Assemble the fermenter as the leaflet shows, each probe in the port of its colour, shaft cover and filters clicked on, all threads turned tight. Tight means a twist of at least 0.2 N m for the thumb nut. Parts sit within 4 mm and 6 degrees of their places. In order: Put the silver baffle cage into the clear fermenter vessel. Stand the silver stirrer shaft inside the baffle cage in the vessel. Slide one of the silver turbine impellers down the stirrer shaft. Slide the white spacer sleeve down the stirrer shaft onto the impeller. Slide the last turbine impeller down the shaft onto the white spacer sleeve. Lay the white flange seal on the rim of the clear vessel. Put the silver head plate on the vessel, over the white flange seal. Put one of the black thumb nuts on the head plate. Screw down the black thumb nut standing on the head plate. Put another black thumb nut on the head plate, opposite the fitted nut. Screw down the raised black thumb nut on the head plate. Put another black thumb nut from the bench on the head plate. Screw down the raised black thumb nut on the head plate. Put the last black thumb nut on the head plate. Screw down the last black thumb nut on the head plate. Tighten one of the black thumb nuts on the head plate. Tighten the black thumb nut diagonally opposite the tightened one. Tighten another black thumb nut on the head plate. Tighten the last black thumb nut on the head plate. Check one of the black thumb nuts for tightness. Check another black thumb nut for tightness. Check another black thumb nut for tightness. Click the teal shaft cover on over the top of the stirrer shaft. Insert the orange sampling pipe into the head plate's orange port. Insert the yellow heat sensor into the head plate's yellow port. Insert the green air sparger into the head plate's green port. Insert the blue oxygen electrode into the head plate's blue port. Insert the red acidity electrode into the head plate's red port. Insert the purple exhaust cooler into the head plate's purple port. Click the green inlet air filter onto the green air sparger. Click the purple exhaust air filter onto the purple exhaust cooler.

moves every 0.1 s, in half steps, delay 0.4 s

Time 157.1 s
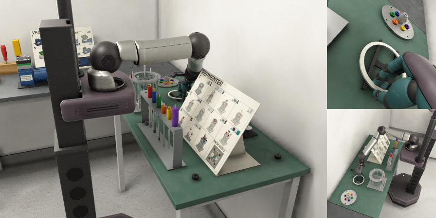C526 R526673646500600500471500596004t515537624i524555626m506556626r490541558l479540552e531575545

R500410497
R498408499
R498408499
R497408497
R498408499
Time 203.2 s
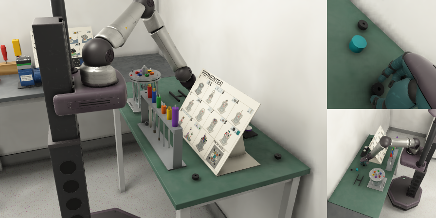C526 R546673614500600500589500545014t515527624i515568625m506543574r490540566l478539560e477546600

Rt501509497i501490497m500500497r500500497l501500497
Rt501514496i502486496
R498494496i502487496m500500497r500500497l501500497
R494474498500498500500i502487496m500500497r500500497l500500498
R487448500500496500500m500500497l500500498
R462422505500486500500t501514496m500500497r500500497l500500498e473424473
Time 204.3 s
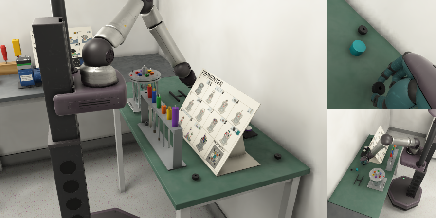C526 R543666614500600500588500548010t515530624i516565625m506544568r490540560l479540555e476541598

R382396524499458502500
R382398524500458503500m500501499r499501499l500501499
R382398524502458501500
R384398524502458501500
R391406522500460500500t502514496r500501499
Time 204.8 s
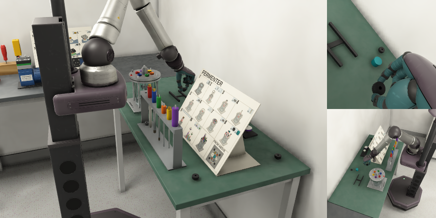C526 R523646619501600500573500569010t515530624i516565625m507544564r490541557l479540552e463520589

R401414520500464500500
R420442515500470500500e500464415
R444478511500480500500
R465504505500488500500
hold
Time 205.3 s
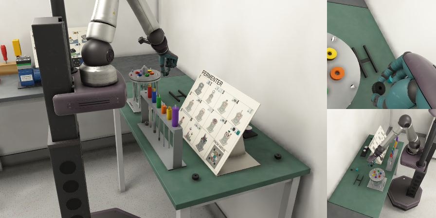C526 R500627624500600500551500586010t515530624i516565625m507545563r490542556l478541551e455502568

hold
hold
hold
hold
R498500499
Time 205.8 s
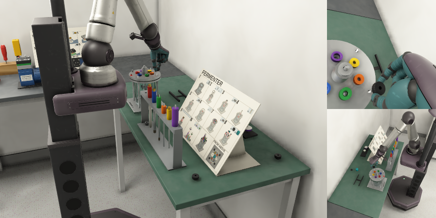C526 R491623626500600500541500591010t515530624i516565625m507545563r490542556l478541551e454498560

R497510497
R498518496501500498500
R498522496
R500520497
R500518497
R500516497
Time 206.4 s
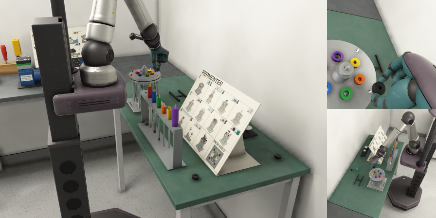C526 R491624626500600500541500591010t515530624i516565625m507545563r490542556l478541551e453498561

R500512497
hold
hold
hold
hold
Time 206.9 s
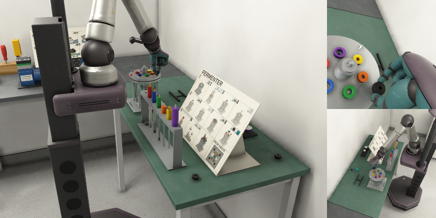C526 R491628626501600500541500591010t515530624i516565625m507545563r490542556l478541551e451501567

Rt501507498i501494498
Rt500501500i500500501
Rt500498500i500502500
Rt500497500i500503500
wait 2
Rt500499500m500499503r500499502l500499501
R497498497t500499500m500499507r500499504l500499503
Ri499501500m500498507r500497505l501497504
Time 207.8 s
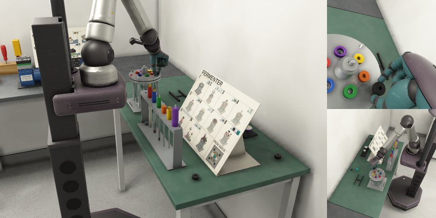C526 R491629626501600500541500591014t515527624i516567625m507545563r490542556l478541551e451501568

R498496499t500499500m500500506r500499506l501499505
R498494493m500500505
R494496482m500501503r500501503l500500503
R495496475m500500502r500500502
R500498474r500500502l500500502
R509498474499500502500m500500501
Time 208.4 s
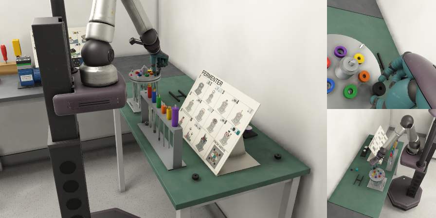C526 R491629626501600500541500591016t515525624i515569625m507543570r490540561l479539555e451501568

R513500472r500500501
R519500492i501493499
R529500531i501491499
R526500553i501491499
R513498544i500496500
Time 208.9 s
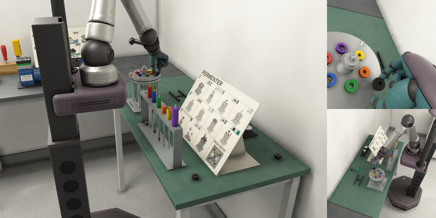C526 R491628623501600500541499591019t515525624i515574626m507543574r490540565l478539559e450500566

R494498523i500501500
R480496509i500503500
R474498507
R470498511t505505500
R473498517t507506500
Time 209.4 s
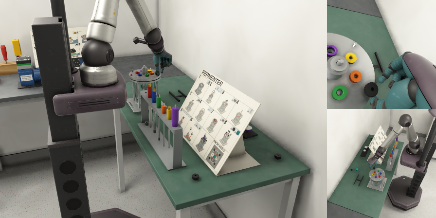C526 R495629627500600499541501591017t514523624i515566625m507543574r490540566l478539559e456502567

R477498522t508508500
R476498504t508511499
R470498465t505512499
R472498443t502511498
R487498450t499502500
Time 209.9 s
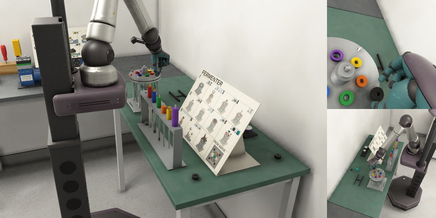C526 R492629629500600499541501591024t511518625i515569625m507543574r490540566l478539559e453502568

R504498473t497497500
R519500487t497495500e506502502
R526500488t497496500e510502503
R527500483i499497500e512502502
R525500476i498495500e513500497
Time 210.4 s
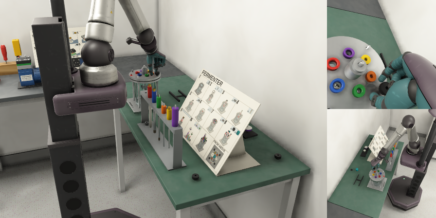C526 R487628624500600500541500591012t519529624i515570625m507543574r490540566l478539559e448500567

R520500472i499492499e511500496
R521500494i500490499e514504501
R530500533i501489499e527512514
R526500553i501490499e530516520
R513500544i500496499e516510516
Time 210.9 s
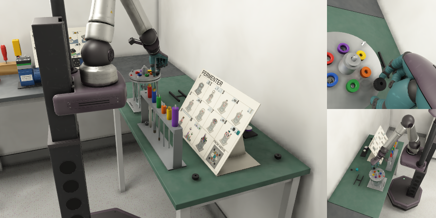C526 R491628623500600500540500591020t515524624i515575626m507543574r490540566l478539559e450500567

R492498522i500502500e498504509
R481496508t501502500i500504500e485500506
R474498507e481500505
R473498511t505505500i500502500e481500508
R473498517t507506500e484502507
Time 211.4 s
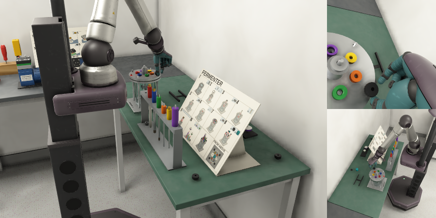C526 R495629627500600499541501591016t514523624i515565625m507543574r490540566l478539559e454502568

R477498522t508508500e487502510
R476498504t509511499e479498503
R468498466t506513498e465490492
R472498443t503512498e464488484
R487498450t499502500e480490486
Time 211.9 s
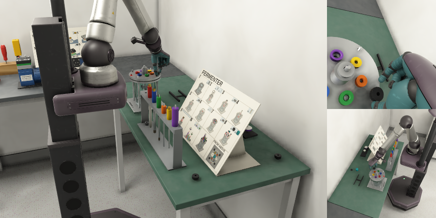C526 R492629629500600499541501591023t510518625i515569625m507543574r490540566l478539559e451502569

R504498473t497496501e501496493
R519500487t496495501e514500499
R526500488t497496500e520502498
R528500482e520502498
R525500476i499495500e517500496
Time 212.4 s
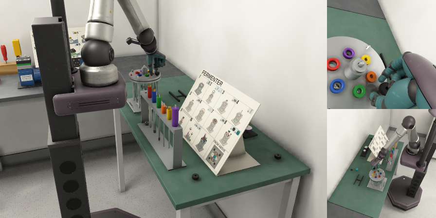C526 R487629625500600500541500591012t519530624i515569625m507543574r490540566l478539559e446501568

R520502472i499493499e512500495
R521502494i500491499e516504503
R530502533i501490498e527512514
R526500553i501490499e528514520
R513498544i501496499e516510516
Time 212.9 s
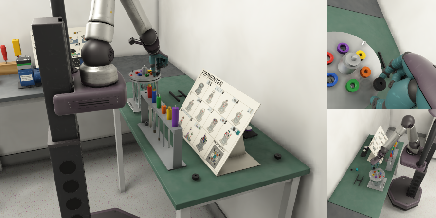C526 R491629623500600500540500591020t515524624i515575626m507543574r490540566l478539559e449501567

R492498522i500502500e498504509
R478496508e486500504
R474498507t502504500i499504501e481500505
R473498511t505505500i500502501e482500506
R473498517e484502507
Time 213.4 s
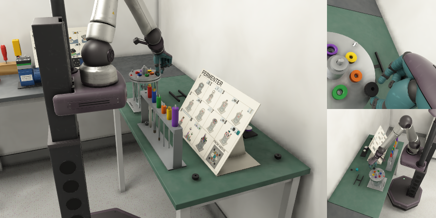C526 R496629627500600499541501591016t514523624i515565625m507543574r490540566l478539559e453502569

R477498522t508508500e487502510
R473498504t508511499e479500503
R468498466t507513499e466492490
R472498443t503512498e467488483
R487498450t499502500e483490486
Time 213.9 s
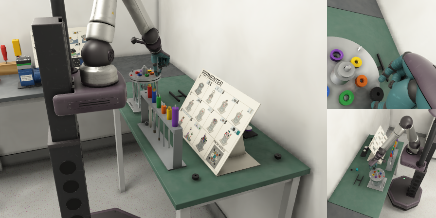C526 R492629628500600499541501591024t510518625i515569626m507543574r490540566l478539559e451502570

R506498471t497496500e501496493
R519500487t496495501e513502500
R526502488e518502500
R527500483i499497499e518502500
R525502476i499495499e515500497
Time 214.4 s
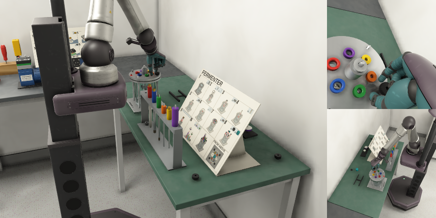C526 R487629625500600500541500591012t519530624i515570626m507543574r490540566l478539559e446501569

R520502472i499493499e511500496
R513502475i500491499e508500496
R505500481i500490498e505498497
Ri501489498e501498498
hold
